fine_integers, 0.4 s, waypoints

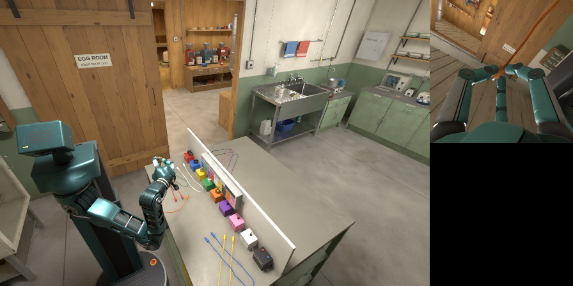R 54 346 1334, -99 12 -6, -12 -99 0, 15, tips 0 -15 152, 14 8 151, -14 8 151. Base. Camera 814 205 1943, -72 42 -56, 48 87 3
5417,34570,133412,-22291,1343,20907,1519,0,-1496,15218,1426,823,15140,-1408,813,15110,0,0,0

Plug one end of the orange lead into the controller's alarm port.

6129,33404,131857,-22456,1051,21035,12,100,-896,14918,1126,423,15035,-1511,515,15113,-27,0,-5
